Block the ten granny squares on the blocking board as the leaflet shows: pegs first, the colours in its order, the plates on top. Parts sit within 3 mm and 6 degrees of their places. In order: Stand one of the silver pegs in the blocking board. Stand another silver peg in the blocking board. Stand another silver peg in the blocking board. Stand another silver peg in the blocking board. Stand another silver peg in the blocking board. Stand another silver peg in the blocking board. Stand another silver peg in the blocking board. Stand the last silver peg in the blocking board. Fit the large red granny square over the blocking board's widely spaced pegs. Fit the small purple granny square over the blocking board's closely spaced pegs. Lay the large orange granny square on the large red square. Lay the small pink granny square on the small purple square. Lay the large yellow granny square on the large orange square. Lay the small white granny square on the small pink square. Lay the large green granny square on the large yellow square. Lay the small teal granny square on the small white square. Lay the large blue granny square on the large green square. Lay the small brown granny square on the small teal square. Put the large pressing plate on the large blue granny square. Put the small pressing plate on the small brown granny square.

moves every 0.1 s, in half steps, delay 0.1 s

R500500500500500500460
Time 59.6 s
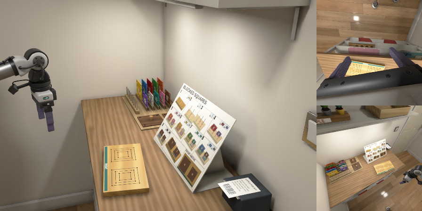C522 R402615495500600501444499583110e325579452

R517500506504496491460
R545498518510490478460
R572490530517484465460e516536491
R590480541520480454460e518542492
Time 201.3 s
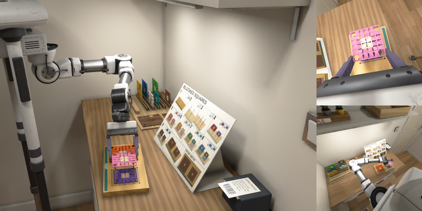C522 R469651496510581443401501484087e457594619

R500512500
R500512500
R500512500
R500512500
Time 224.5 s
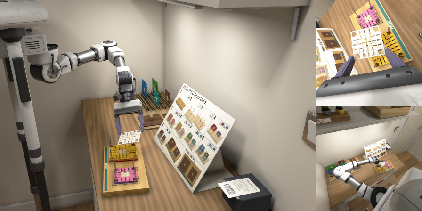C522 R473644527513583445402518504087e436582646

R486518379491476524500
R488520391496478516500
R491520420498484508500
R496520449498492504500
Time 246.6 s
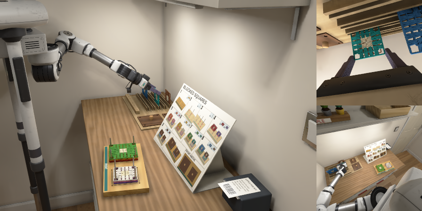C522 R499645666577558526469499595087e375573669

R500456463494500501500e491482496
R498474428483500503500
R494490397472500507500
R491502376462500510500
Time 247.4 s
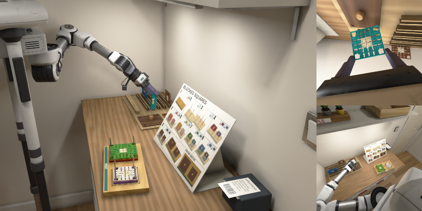C522 R495638626568573500464534587087e380564666

R476510366450490526500
R476508369451488528500
R473508368453486531500
R471506369457484534500
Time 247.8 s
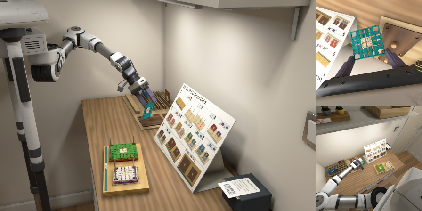C522 R490640597554581477447554566087e390567666

R471504369460482535500
R469504370464482537500
R469504370466480538500
R470504372469480538500
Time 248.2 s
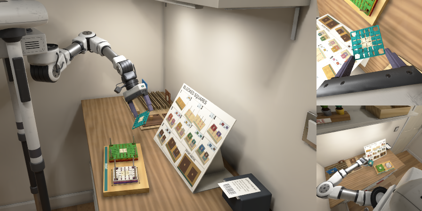C522 R484641569536584459425552541087e406573663

R469504373472478539500
R469504373476478539500
R471506374478476538500
R472506375481476536500
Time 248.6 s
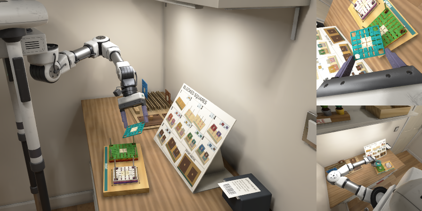C522 R477642541519583448407533518087e426577654

R475508376487476533500
R475510376490474531500
R478516381492474526500
R482520393495474519500
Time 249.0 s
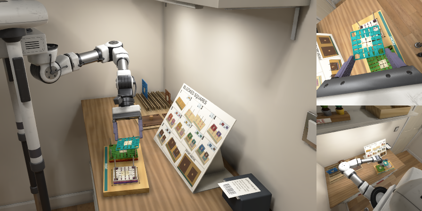C522 R472644514510581443401510498087e445581637

R488524415496480514500
R493526444498488508500
R497522471499494503500
R499512491
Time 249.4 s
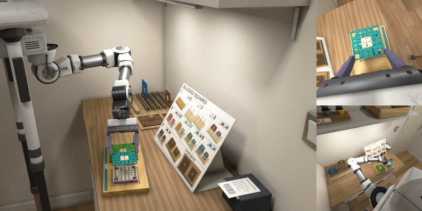C522 R469649498509581442401500485087e456584621

hold
R500498500
hold
hold
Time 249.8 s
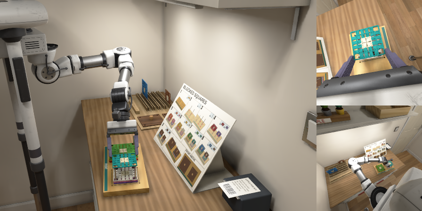C522 R469650497510581442401501484087e456585619

hold
R500504500
R501506497
R501510497501502502500
R500512500
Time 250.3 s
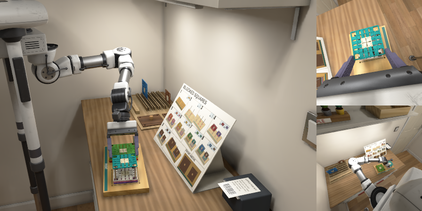C522 R469651497510581442401501485087e457585619

R500512500500500500500
R500510500
R500512500
R500512500
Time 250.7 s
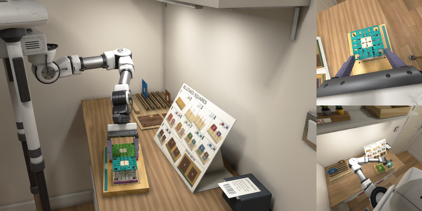C522 R469653497509581442401500485087e457587619

R500512500
R501510502
R501510502
R500512500
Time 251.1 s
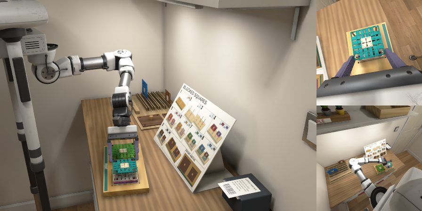C522 R469656497509581442401501485087e457588618

R498512501
R498512501
R500512500
R500512500
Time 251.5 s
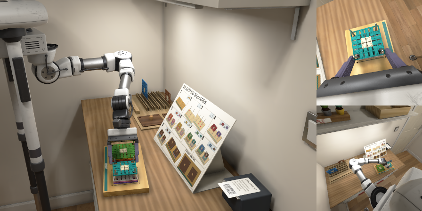C522 R469659497509581442401500485087e457590618

R501510502
R501508502
hold
hold
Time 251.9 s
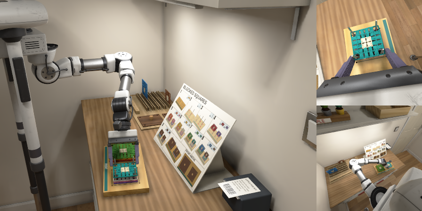C522 R469661497509581442401500485087e457591618

hold
R499500498500500500510
R500500500500500500509
R500500500
hold
R499496503
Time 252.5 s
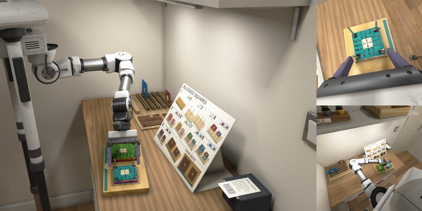C522 R469661497509581442401500485097e457591618

R499488510
R498476517
R497466523e488470523
R496464525e486466524
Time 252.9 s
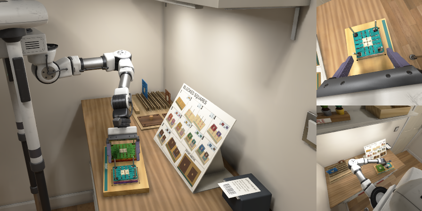C522 R469657500509581442401500485096e456590620

R496470521
R497480515
hold
hold
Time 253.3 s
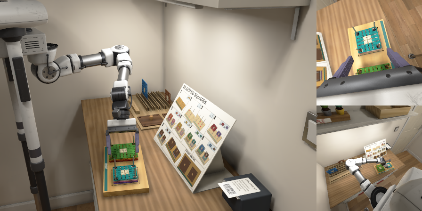C522 R468651504509581442401501485096e453584625

hold
R502480520503500501460
R505462545505500501460
R511462579508500502460
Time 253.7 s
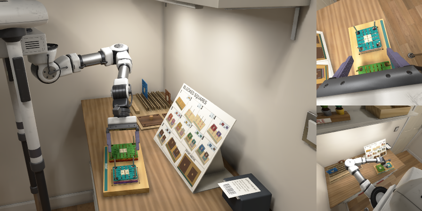C522 R469649507509582444401500485096e453583626

R516474608512498505500
R519486625516498504500
R519494630519498505460
R516500629518498508460
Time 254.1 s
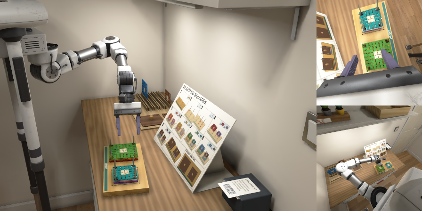C522 R472644531508587452401499484060e441576641

R516502632518496508462
R514502633519496505500
R514500633519496505500
R512500634519496505500
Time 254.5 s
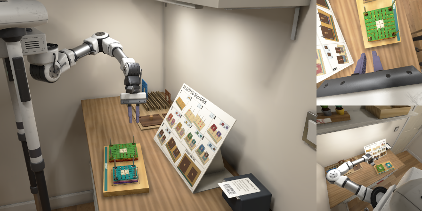C522 R475644559505593464402497481018e426572653

R512500634519498505500
R511498632519498505500
R509498633522496506500
R508496634522496506500
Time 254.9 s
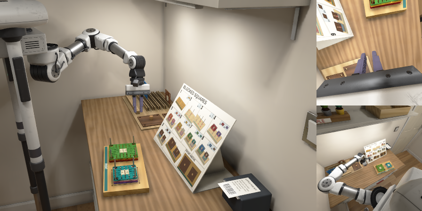C522 R477643587502597477403496478018e412569660

R508496634519496505500
R508494634518496503500
R505492633520496502500
R505490633521498504500
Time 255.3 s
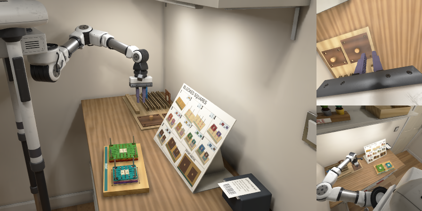C522 R478642616499600491403496475018e403565662

R505490633519498505500
R504490631518496503500
R504490631520496502500
R504488631520498502500
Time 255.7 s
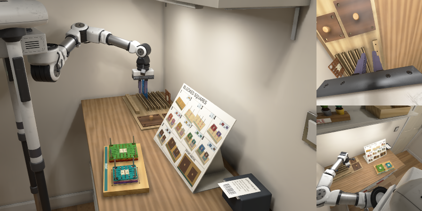C522 R479640645496600504404497472018e397562663

R504488631518498503500
R501488631517498502500
R501490631517498502500
R501492622515498503500
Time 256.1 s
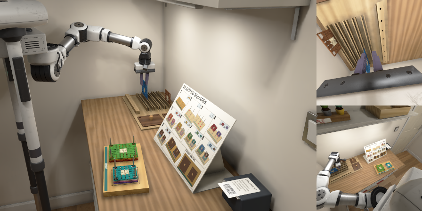C522 R479637673493598517405499470018e395561663

R500500608513500502500
R500508581510500501500
R500514553
R502512524
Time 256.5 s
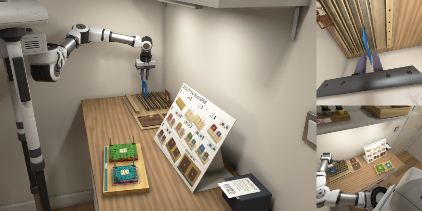C522 R479637694491597524405499469018e397564664

hold
R502500499502500499500
hold
R500502500
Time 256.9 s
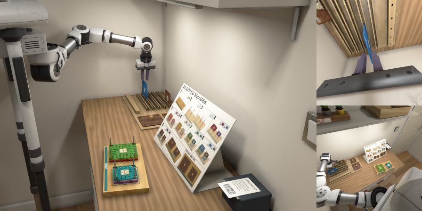C522 R479638696492597525405500469018e397565664

R499512503
R499522505
R499526505
R499522505
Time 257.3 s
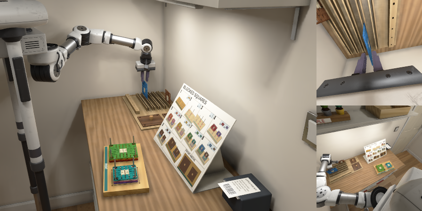C522 R479641697492596525405500469018e397566664

R499514503
hold
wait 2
R500500500500500500482
hold
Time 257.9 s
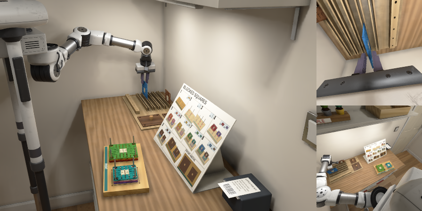C522 R479644697492596525405500469018e398568665

hold
hold
hold
hold
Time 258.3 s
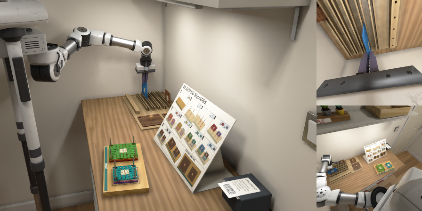C522 R479644697492596525405500469004e398568665

R500486500
R500462500
R501444495
R498440485
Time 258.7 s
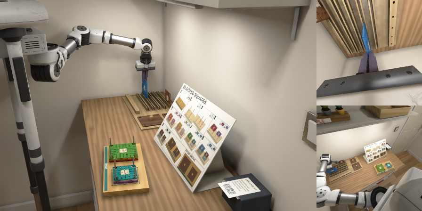C522 R479639697492597525405500469004e397566664

R497452458494498501500
R495468420483494503500
R493486387473486502500e487510505
R491498372466480501500e488526511
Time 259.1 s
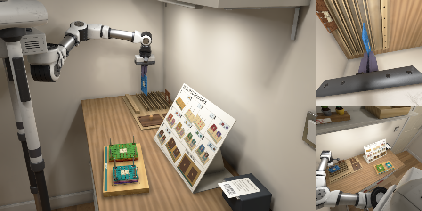C522 R478630685490598517406497466004e396560663

R490508365461474504500
R490512363457472506500
R489516361456470507500
R489516364455468510500
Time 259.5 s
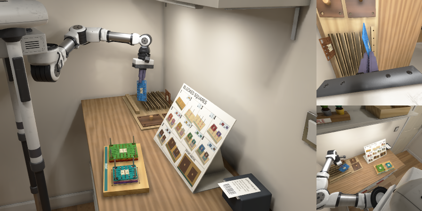C522 R476631656488598487414483452004e394565665

R489516364454468512500
R489518364455468514500
R489518364457468518500
R487516365456470520500e500552507
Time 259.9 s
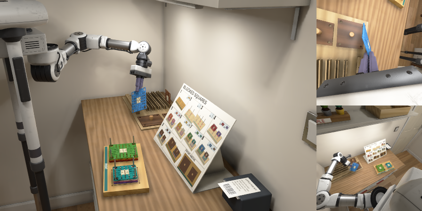C522 R474635626486588454429459442004e393574667

R487516365455472521500e503556505
R486514367456472523500
R484514368457474525500
R484514368458476527500
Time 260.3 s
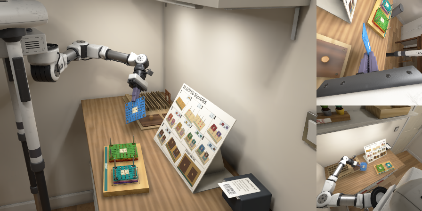C522 R470638598486566426450431448004e394586668

R484514368460478530500
R484514371461480532500
R482514372462482531500
R482514372464484530500
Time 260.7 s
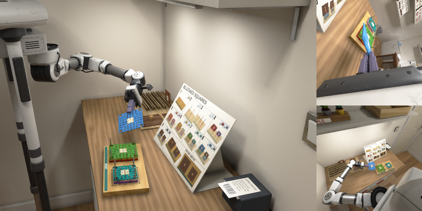C522 R467641570487539409475410465004e397602667

R482514379469488530500
R481516391474490527500
R483518410482492522500
R488520435493496516500
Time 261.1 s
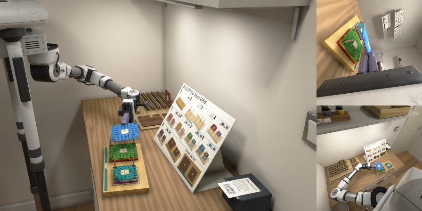C522 R463644545489516402496401485004e401619661

R493518463
R497510483
hold
R500500500
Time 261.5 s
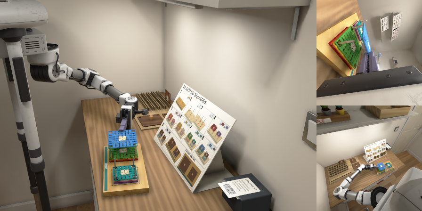C522 R462646538489514402501401486004e405623658

hold
R500502500
R500506500498500501500
R500508500
R500510500
R499510498
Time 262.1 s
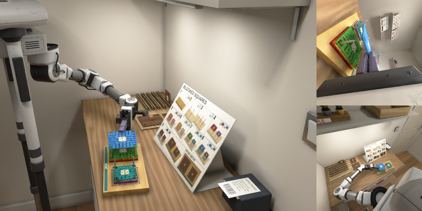C522 R462647538489513401501401487004e405624658

R499512498
R500512500
R500512500
R502512499
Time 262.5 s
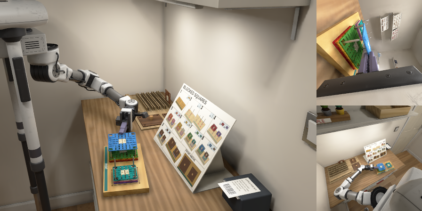C522 R461650538489513401501401487004e405625657

R502512499
R500512500
R499512498502500499500
R500512500
